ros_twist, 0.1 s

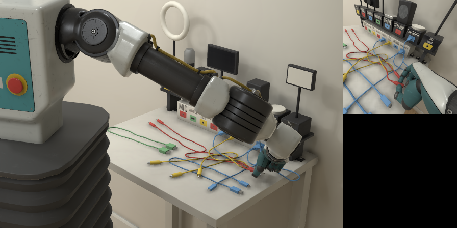R 352 -499 19, 7 40 -92, 99 -17 0, 0, tips 18 35 106, 19 54 108, 7 44 64, -9 41 57, -21 41 52. Base. Camera -1021 -607 809, 88 23 -41, 26 -97 1

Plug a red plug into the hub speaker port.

twist: {linear: {x: 0.016, y: 0.056, z: 0.001}, angular: {x: 0.00, y: -0.02, z: 0.74}}
gripper: {position: 0.000}
thumb: {thumb_x: 0.000, thumb_y: 0.000, thumb_z: 0.000}
index: {index_x: 0.000, index_y: 0.000, index_z: 0.000}
middle: {middle_x: 0.000, middle_y: 0.000, middle_z: 0.000}
ring: {ring_x: 0.000, ring_y: 0.000, ring_z: 0.000}
little: {little_x: 0.000, little_y: 0.000, little_z: 0.000}
cmd_vel: {linear: {x: 0.000, y: 0.000}, angular: {z: 0.00}}
